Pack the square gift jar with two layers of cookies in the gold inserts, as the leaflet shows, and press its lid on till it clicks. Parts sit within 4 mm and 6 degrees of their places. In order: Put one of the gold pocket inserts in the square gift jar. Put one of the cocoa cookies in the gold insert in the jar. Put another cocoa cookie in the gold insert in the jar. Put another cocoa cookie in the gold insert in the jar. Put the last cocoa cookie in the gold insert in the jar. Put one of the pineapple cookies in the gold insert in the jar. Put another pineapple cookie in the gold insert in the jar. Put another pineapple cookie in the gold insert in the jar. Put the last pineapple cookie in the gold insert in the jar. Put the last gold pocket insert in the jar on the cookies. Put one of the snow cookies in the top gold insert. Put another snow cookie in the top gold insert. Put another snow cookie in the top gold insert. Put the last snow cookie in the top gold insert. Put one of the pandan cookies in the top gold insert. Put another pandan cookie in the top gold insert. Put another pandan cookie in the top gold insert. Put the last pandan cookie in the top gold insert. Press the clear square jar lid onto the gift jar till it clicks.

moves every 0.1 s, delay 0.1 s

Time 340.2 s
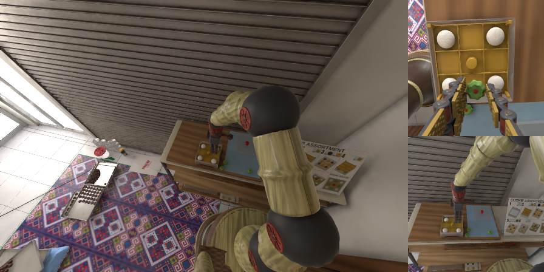C556 R508704367501600500524500597031e523558305

R460509509
R473512506
R486510504
hold
hold
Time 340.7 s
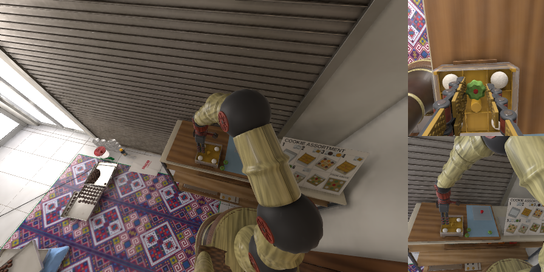C556 R493707370500600500524500597031e517562308

hold
R499510500
R498518500
R499522500
R499518501
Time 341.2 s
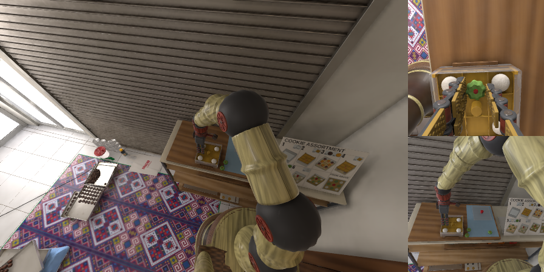C556 R493711370500600500524500597031e516565310

R499513501
R499507500500500500503
hold
R499501501
hold
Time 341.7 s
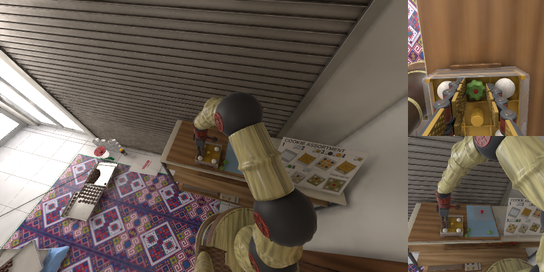C556 R493715369500600500524500597031e515567311

hold
hold
hold
R499491502
R501480500
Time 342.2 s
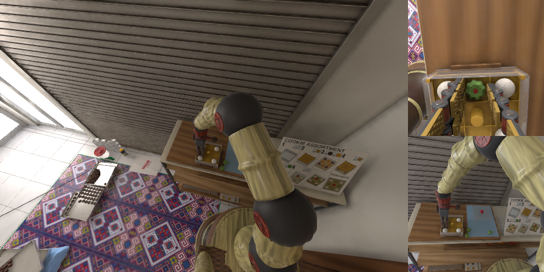C556 R493714369500600500524500597034e516566311

R508473495
R518477486500499500505
R529485478500494500500
R539494470499489499500
R544500466499487499500
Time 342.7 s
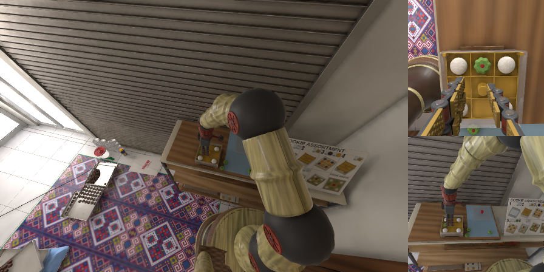C556 R504704361499600501517499599034e524556301

R544501466499487500500
R540502469499488500500
R535505473499490499500
R525518481499493499500
R515531488499496499500
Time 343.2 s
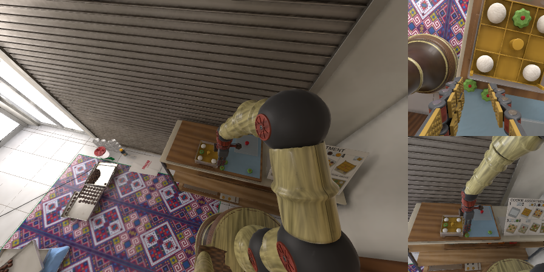C555 R523707346499600500498500600039e533551294

R507535495
R502529499
R500516500
R499507500
hold
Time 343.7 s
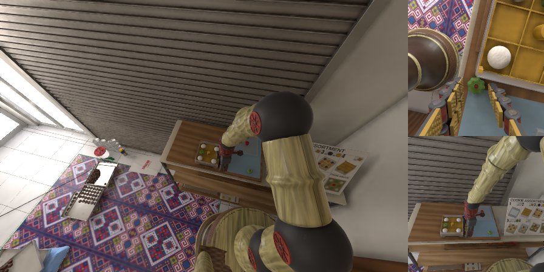C556 R526718344499600500497500600039e532557300

hold
R499506501
R500511501
R500514501
R499512502
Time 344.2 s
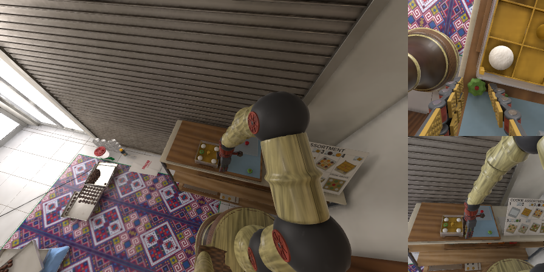C556 R526721344500600499497501600039e532559302

R499509502
R499505501
hold
hold
R499501501500500500490
hold
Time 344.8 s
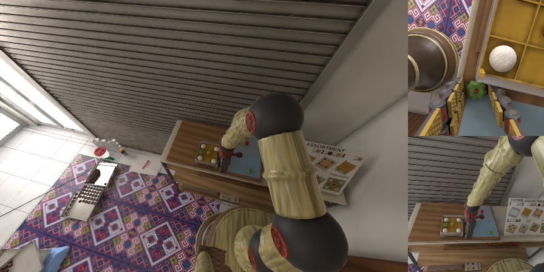C556 R526724344500600500497500600039e532561304

hold
hold
hold
hold
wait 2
R499490502
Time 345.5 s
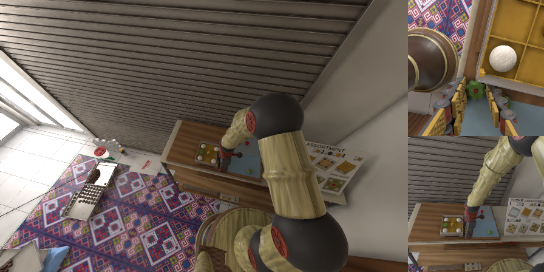C556 R526724344499600500497500600031e532561304

R498477502
R497460505
R495453507500500499500
R491462516500505499500
R487480524499511500500
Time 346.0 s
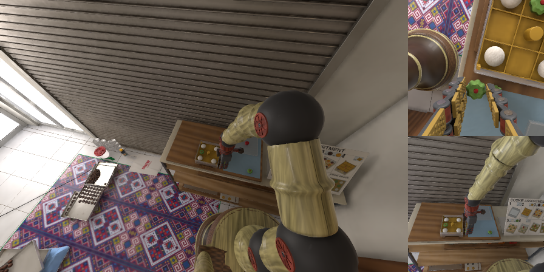C556 R525707346500600501497499600031e533551293

R482495536499517500500
R479502542499518500500
R481508537500514500500
R486512525500508500500
R492509512
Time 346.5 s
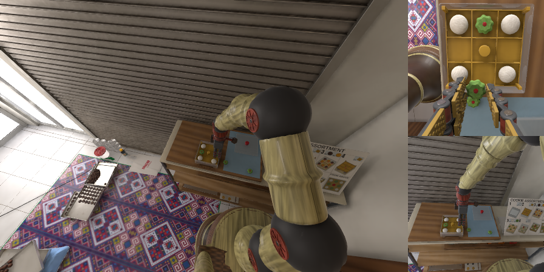C556 R516706362500600499522501597031e529557303

R496503505501501500500
hold
hold
R500510501
R501518502
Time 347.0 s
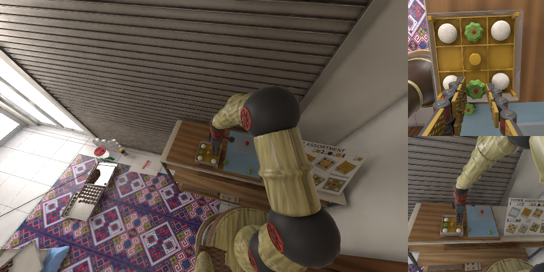C556 R515707364500600500524500597031e528558305

R501522501
R500518502
R499512500
R499507500500500500503
hold
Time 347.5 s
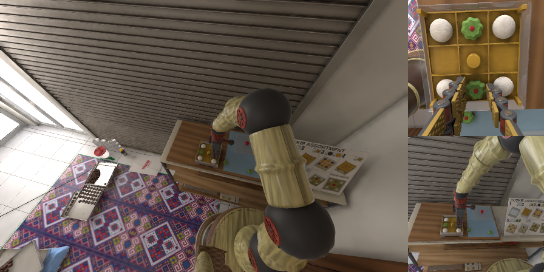C556 R516715364500600500524500597031e527562308

hold
hold
hold
hold
R499491502
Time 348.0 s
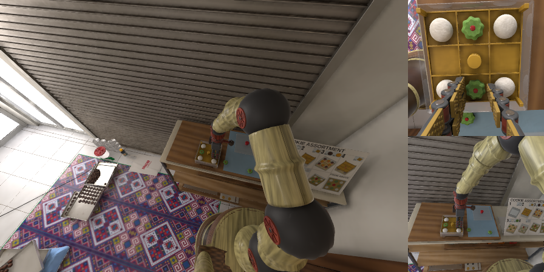C556 R516715364500600500524500597034e527562308

R500481501
R507474498
R515477493499501500500
R522484491500507500500
R525493490500513500504
